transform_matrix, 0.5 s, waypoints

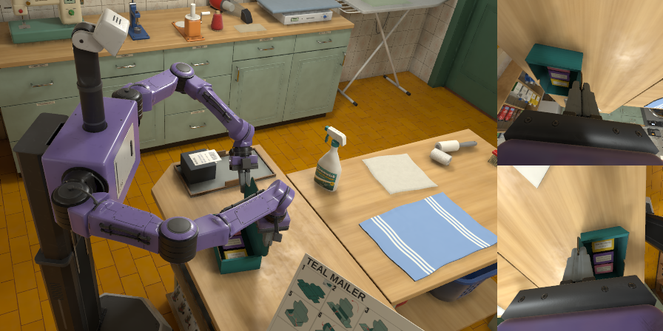R 583 -71 1015, -4 10 -99, -95 -32 0, 2. L 495 189 987, 18 -54 -82, 95 32 0, 6. Base. Camera 495 -1104 2111, 0 79 -62, 99 7 9
right matrix: 0.319 -0.947 -0.036 0.583 -0.942 -0.321 0.099 -0.071 -0.105 0.002 -0.994 1.015; gripper: 0.002
left matrix: -0.265 0.947 0.180 0.495 0.776 0.320 -0.543 0.189 -0.572 -0.004 -0.820 0.987; gripper: 0.006
base: 0.000 0.000 0.000

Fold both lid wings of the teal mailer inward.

right matrix: -0.096 -0.995 0.015 0.568 -0.989 0.098 0.111 -0.072 -0.112 -0.005 -0.994 1.014; gripper: 0.000
left matrix: -0.557 0.732 0.393 0.479 0.604 0.681 -0.413 0.178 -0.570 0.007 -0.822 0.987; gripper: 0.000
